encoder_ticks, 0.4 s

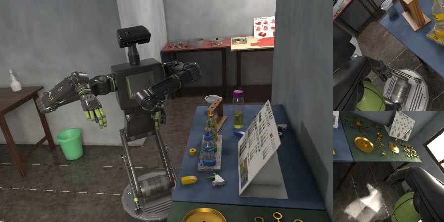R joints 83 72 -53 120 79 -83 34, 452 -288 1117, 10 2 -99, 97 22 10, 72, tips 15 3 125, 24 90 125, 6 90 125, -10 40 66, -22 40 60. L joints 102 3 -103 86 126 -108 -139, 356 15 978, 0 0 -100, 76 -64 0, 51, tips 15 -14 124, 23 -80 125, 6 -80 125, -10 -40 66, -22 -39 59. Torso joints 404. Base. Camera 1625 -309 1642, -88 25 -41, 33 94 -11
2996,2864,1450,3415,2947,1109,2434,72,15,3,125,24,90,125,6,90,125,-10,40,66,-22,40,60,3207,2086,882,3021,3486,821,468,51,15,-14,124,23,-80,125,6,-80,125,-10,-40,66,-22,-39,59,404,0,0,2048

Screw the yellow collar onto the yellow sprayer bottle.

2995,2867,1450,3415,2948,1110,2432,72,15,3,125,24,90,125,6,91,125,-10,40,66,-22,40,60,3149,2240,805,2979,3443,880,450,52,15,-13,124,24,-80,125,6,-80,125,-10,-40,66,-21,-39,59,404,0,0,2048
